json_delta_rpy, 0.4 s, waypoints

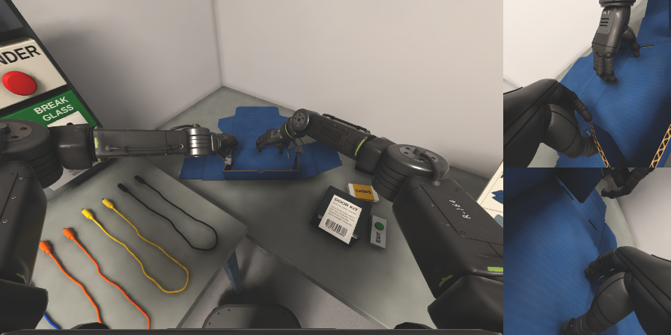R 654 -72 15, 24 -2 -97, 17 98 2, 66, tips 13 0 104, 18 78 105, 3 79 105, -11 79 102, -23 80 90. L 585 69 65, 16 -8 -98, -89 41 -18, 7, tips 13 -24 102, 15 -52 99, 5 -37 59, -8 -34 53, -18 -33 48. Base. Head 0 50. Camera 125 1 543, 64 0 -76, 0 -100 0

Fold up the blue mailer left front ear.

{"right": {"position": {"x": 1.6, "y": -1.7, "z": -13.9}, "rotation": {"roll": -0.8, "pitch": 0.1, "yaw": 0.0}, "thumb": {"thumb_x": 0.8, "thumb_y": 1.1, "thumb_z": 0.0}, "index": {"index_x": 1.1, "index_y": 2.5, "index_z": 0.2}, "middle": {"middle_x": -0.1, "middle_y": 0.2, "middle_z": 0.0}, "ring": {"ring_x": 0.0, "ring_y": -0.2, "ring_z": 0.0}, "little": {"little_x": 0.3, "little_y": -0.4, "little_z": -0.5}}, "left": {"position": {"x": -36.1, "y": -53.1, "z": -21.6}, "rotation": {"roll": 2.4, "pitch": 4.4, "yaw": 0.1}, "grip": 0.52, "thumb": {"thumb_x": -1.5, "thumb_y": 29.1, "thumb_z": -10.1}, "index": {"index_x": -2.4, "index_y": -23.0, "index_z": -2.0}, "middle": {"middle_x": 0.0, "middle_y": 0.0, "middle_z": 3.4}, "ring": {"ring_x": 0.0, "ring_y": 0.0, "ring_z": 2.0}, "little": {"little_x": 0.0, "little_y": 0.0, "little_z": 2.0}}, "base": {"forward": 0.0, "left": -0.1, "turn_left": 0.0}}
